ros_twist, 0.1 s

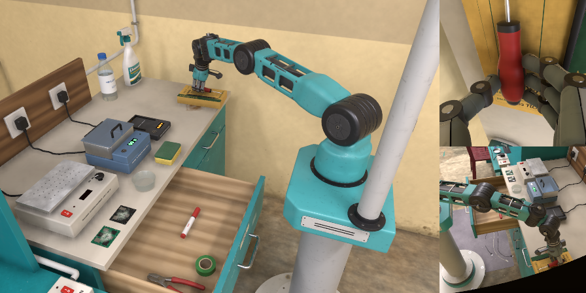R 642 -439 225, 21 -30 -93, -6 95 -32, 20, tips 0 -18 122, 19 15 123, 0 17 123, -19 15 123. Camera 84 858 921, 27 -76 -59, -94 -34 0

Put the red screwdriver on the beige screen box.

twist: {linear: {x: 0.000, y: 0.000, z: 0.000}, angular: {x: 0.00, y: 0.00, z: 0.00}}
gripper: {position: 0.005}
thumb: {thumb_x: 0.000, thumb_y: -0.021, thumb_z: 0.010}
index: {index_x: 0.000, index_y: 0.012, index_z: 0.005}
middle: {middle_x: 0.000, middle_y: 0.014, middle_z: 0.004}
ring: {ring_x: 0.000, ring_y: 0.013, ring_z: 0.005}
